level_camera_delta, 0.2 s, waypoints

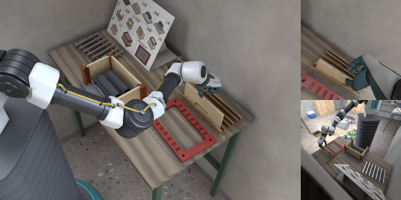R 231 938 850, -1 100 0, 81 0 59, 23, tips 15 28 125, 24 65 125, 6 66 125, -10 40 66, -22 39 60. Base. Camera 1071, 0 76 65, 100 0 0

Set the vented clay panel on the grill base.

R501502500500500500501t500499500i500500500m500500500r500500500l500501500 B500500500
